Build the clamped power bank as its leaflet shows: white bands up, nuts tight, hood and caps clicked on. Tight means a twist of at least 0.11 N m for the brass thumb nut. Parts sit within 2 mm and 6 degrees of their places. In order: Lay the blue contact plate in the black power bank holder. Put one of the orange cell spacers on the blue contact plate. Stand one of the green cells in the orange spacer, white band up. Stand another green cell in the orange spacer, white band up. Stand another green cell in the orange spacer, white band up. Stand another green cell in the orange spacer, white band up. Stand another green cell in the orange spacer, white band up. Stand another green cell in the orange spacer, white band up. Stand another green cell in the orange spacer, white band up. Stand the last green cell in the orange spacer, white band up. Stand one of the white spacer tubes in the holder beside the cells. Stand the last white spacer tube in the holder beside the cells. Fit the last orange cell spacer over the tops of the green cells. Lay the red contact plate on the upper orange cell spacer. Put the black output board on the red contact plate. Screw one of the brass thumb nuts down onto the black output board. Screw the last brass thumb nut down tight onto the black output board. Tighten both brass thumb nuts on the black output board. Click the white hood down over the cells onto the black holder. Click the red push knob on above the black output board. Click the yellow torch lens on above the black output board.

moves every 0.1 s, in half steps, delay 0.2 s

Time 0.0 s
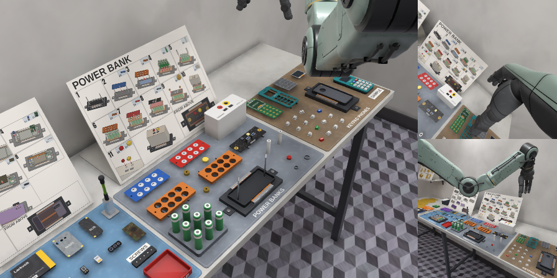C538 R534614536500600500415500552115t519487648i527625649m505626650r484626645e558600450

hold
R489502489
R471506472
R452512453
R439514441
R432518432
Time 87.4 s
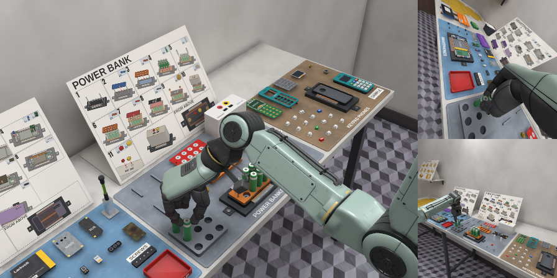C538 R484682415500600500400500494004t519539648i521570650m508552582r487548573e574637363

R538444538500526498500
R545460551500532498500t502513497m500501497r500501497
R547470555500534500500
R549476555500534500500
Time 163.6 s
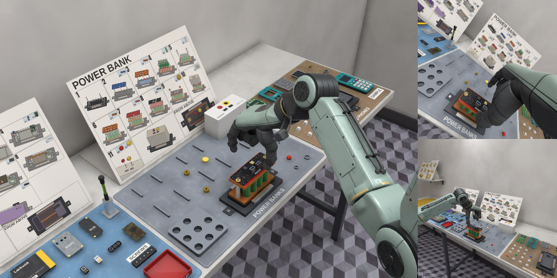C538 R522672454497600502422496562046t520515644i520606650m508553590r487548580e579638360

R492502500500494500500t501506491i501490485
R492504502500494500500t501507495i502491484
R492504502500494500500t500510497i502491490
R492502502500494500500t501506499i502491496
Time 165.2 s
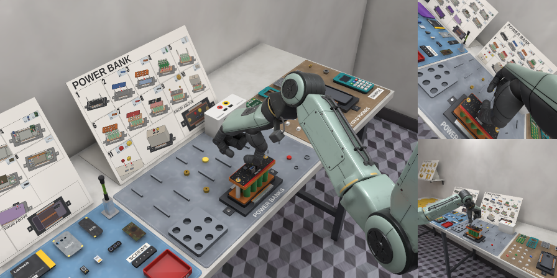C538 R514675454497600501411497546012t522534628i523577630m508552589r487549579e577637366

R492502500500494500500r500500501
R492502502500494500500
R492504502500494500500
R492504502500494500500
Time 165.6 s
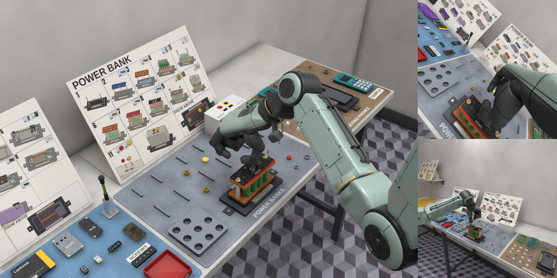C538 R513676454497600501409497542012t522534628i523578630m508552590r487548580e576637368

R492504500500494500500
R492504500500494500500
R492504500500494500500
R492504502500494500500
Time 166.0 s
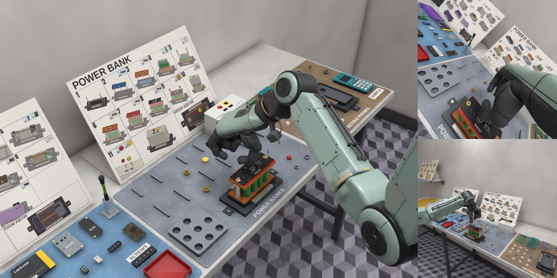C538 R510677454498600501407497537012t522534628i523578630m508552590r487549580e575637370

R492504502500494500500
R492504502500494500500
R492504502500496500500
R492504500500496500500
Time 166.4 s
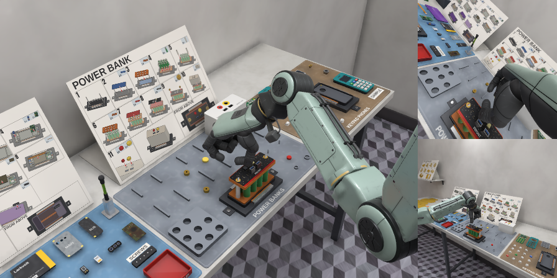C538 R509678455498600501406497533012t522534628i523578630m508552590r487549580e574637371

R494504500500494500500
R494504500500494500500
R492504502500494500500
R490504501500494500500
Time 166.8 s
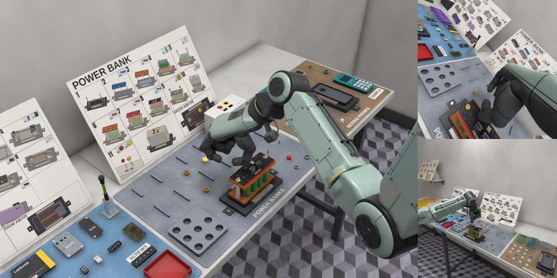C538 R507679455498600501404498529012t522534628i523578630m508552590r487549580e573636373

R490502501500494500500
R492502500500494500500
R492504500500494500500
R492506500500494498500
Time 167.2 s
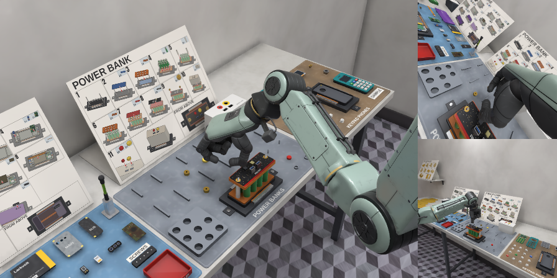C538 R505679455498600501403498525012t522534628i523578630m508552590r487549580e572636375

R492504502500494498500
R492504502500494500500
R492504502500494500500
R494504502500494500500
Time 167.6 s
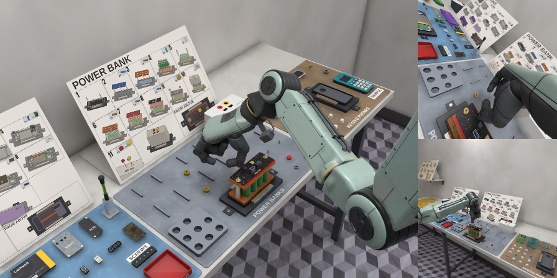C538 R503681455499600500402499519012t522534628i523578630m508552590r487549580e571635377

R492504500500494500500
R492504500500494500500
R492504502500494500500
R492504502500494500500
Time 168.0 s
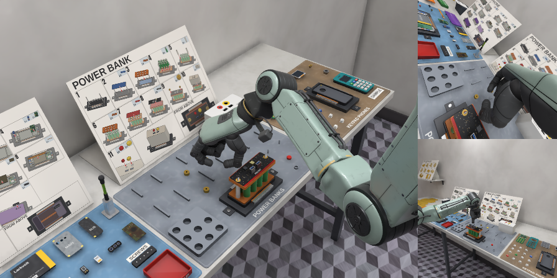C538 R502682455499600500401499515012t522534628i523578630m508552590r487549580e570635378

R492504502500494500500
R492506500500494500500
R492506500500494500500
R492506500500494500500
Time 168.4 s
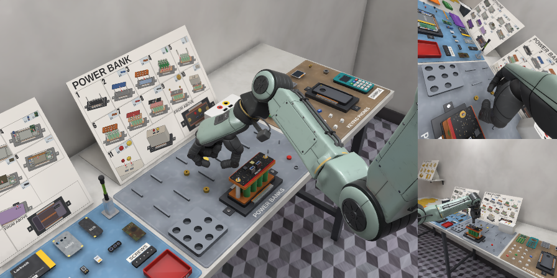C538 R500682455499600500401499511012t522534628i523578630m508552590r487549580e569634380

R492506502500494500500
R492506502500494500500
R492508502500494500500
R492508500500494500500
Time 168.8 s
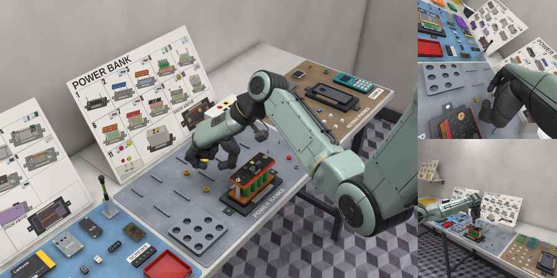C538 R498684456499600500400499506012t522534628i523578630m508552590r487549580e568634382

R492508500500494500500
R492510502500494500500
R488518501500492500500
R486532501500490500500
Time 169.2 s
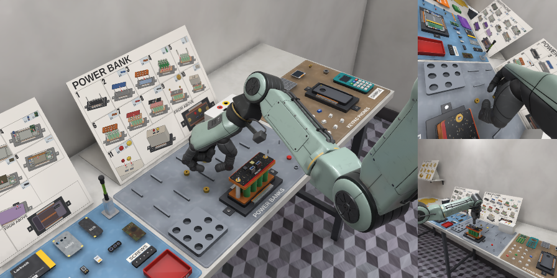C538 R496687456499600500400499500012t522534628i523578630m508552590r487549580e566633384

R488538501500490500500
R492534500
R496522500500498500500
R500510498
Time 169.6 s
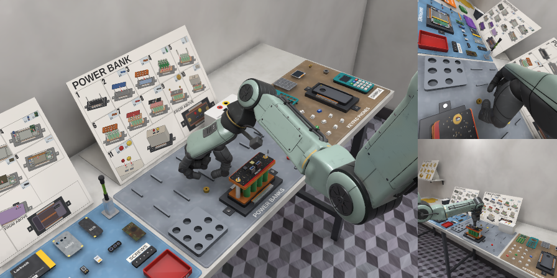C538 R494694456500600500400500495012t522534628i523578630m508552590r487549580e564632387

R500502500
hold
hold
R500518500
R500536500
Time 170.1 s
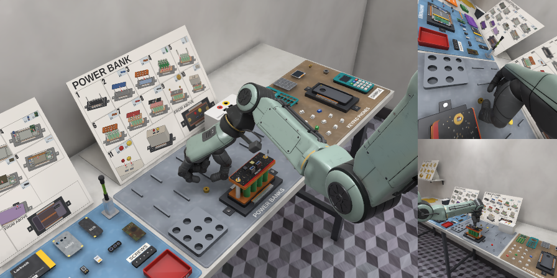C538 R494695456500600500400500494012t522534628i523578630m508552590r487549580e564632387

R500538500
R500530502
R502522500
R502514500
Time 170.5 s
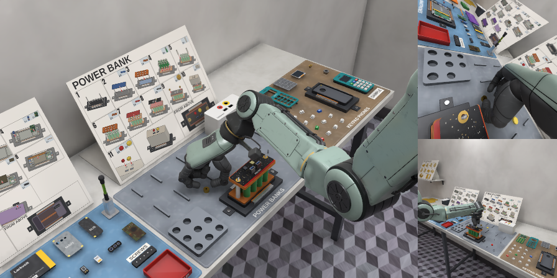C538 R494702456500600499400500494012t522534628i523578630m508552590r487549580e564631388

R500508500
hold
hold
Rt500501500i500499500
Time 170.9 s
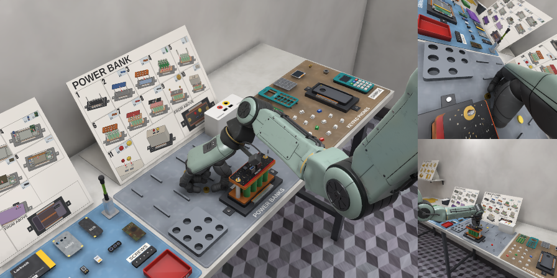C538 R494705456500600500400500494012t522534628i523578630m508552590r487549580e564631389

Rt500505500i500495500
hold
Ri501495500
Ri501495500
Rt500501500
Rt500501500i500498500
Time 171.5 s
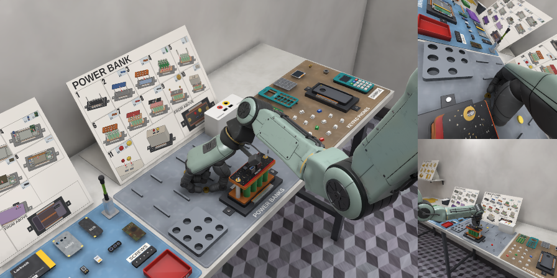C538 R494705456500600500400500494005t522539629i524573630m508552590r487549580e564631389

Rt500499499m500500499r500500499
Rt500501498i500498498m500500496r500500496
Ri500498499
R500498500t501504499i501496499m500500496r500500496
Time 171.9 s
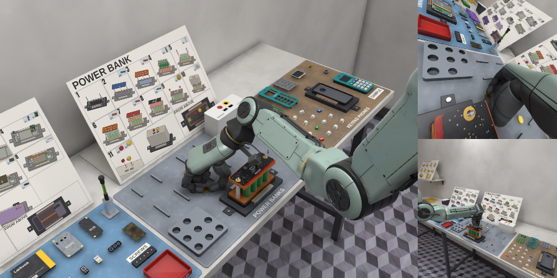C538 R494705456500600500400500494004t522538628i524570630m508553588r487549578e564631389

R500492500m500500496r500500497
R500482500m500500496r500500497
R502466498m500500496r500500497
R506450496m500500496r500501497
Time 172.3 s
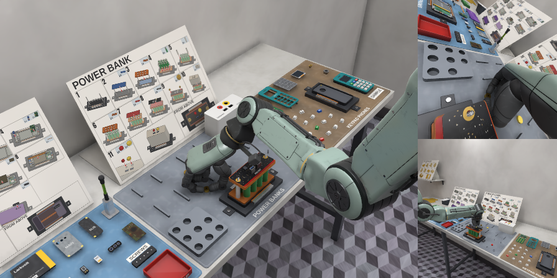C538 R494703456500600500400500494003t522539628i525569630m508553583r487549574e564632388

R517434491r500501497
R529422484
R547426475m500501499r500501498
R564438467
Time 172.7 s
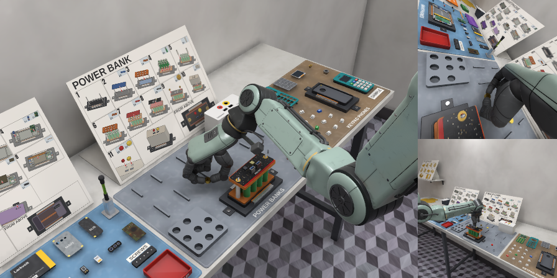C538 R497688454499600500400499494003t522539628i525569630m508553579r487550570e567633384

R566452466
R558466469
R539488478
R521506489
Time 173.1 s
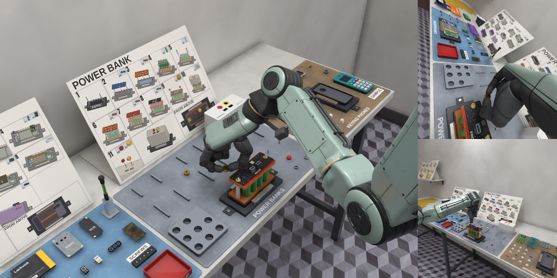C538 R511677447499600501400499494003t522539628i525569630m508554578r487550569e573636375

R510510497
hold
R500500500
hold
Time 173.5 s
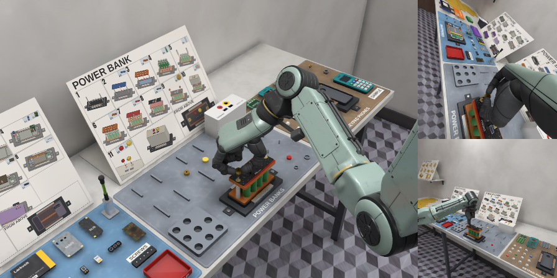C538 R514678445499600500400499494003t522539628i525569630m508554578r487550569e574636373

hold
R500502500500500502500
R500506500500500506500
R500508500500500508500
R502508500498500508500
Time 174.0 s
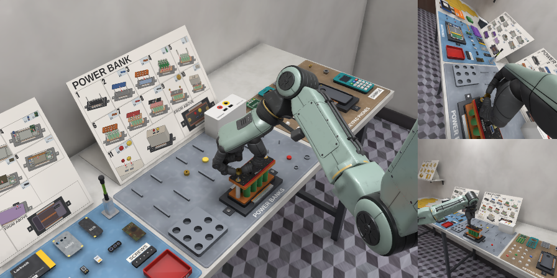C538 R514678445498600500400498494003t522539628i525569630m508554578r487550569e574636373

R502508500498500506500
R500510500500500504500
R500512500
R500510498500500502500
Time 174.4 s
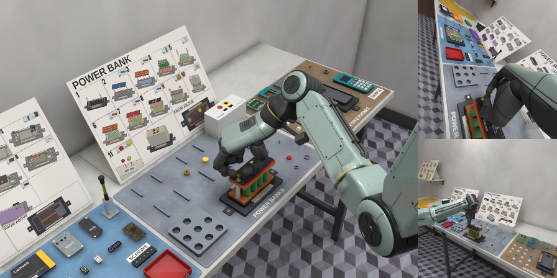C538 R514680445493600499400493494003t522539628i525569630m508554578r487550569e575637373

R500508498
R500508500
hold
R500502500
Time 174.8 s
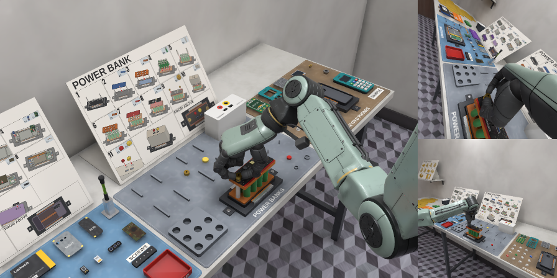C538 R514683445492600499400492494003t522539628i525569630m508554578r487550569e575637372

hold
hold
R500500500500516496500
R502500500500532494500i500496498
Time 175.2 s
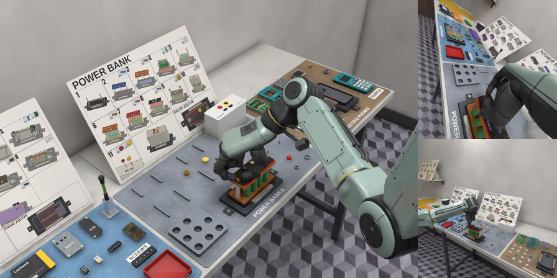C538 R513683445492600499400492494003t522539628i525569631m508554578r487550569e575637372

R502498498500538494500
R502498498500538494500
R502500500500538494500
R502500500500534494500t501503500i501497499
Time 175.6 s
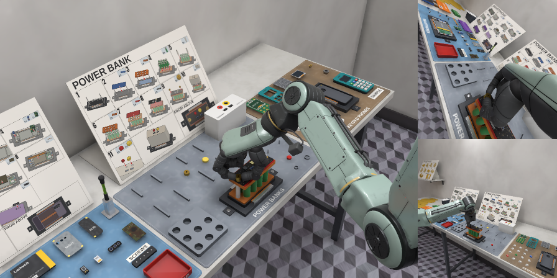C538 R514683445496600499402496517003t522539628i524569630m508554578r487550569e577637365

R502498498500520496500t500501500i500499500
Rt500499500i500501500
R502498500
R502496498t500499499i500501499
